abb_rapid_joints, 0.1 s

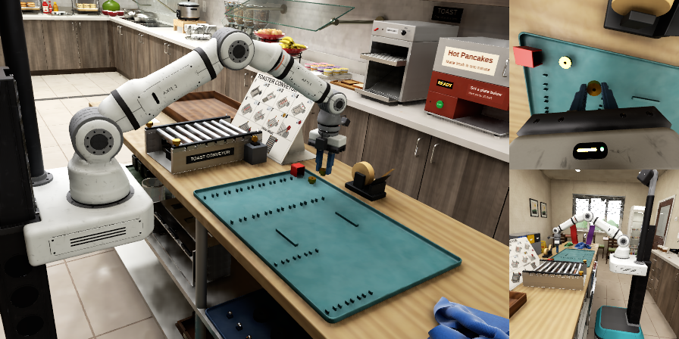R joints 6 55 66 0 59 -24, 742 -71 91, 1 0 -100, 31 -95 0, 27. Torso joints 582. Base. Camera -152 -1054 635, 50 77 -39, 85 -52 6
MoveAbsJ [5.9,54.6,66.4,-0.1,58.6,-23.9], vmax, fine, tool0;
g_MoveTo 26.6;
Set_torso [582.4];
Set_base [0.0,0.0,0.0];

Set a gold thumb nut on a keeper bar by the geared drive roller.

MoveAbsJ [1.8,52.4,68.0,0.0,59.3,-43.3], vmax, fine, tool0;
g_MoveTo 0.0;
Set_base [0.1,0.0,0.0];
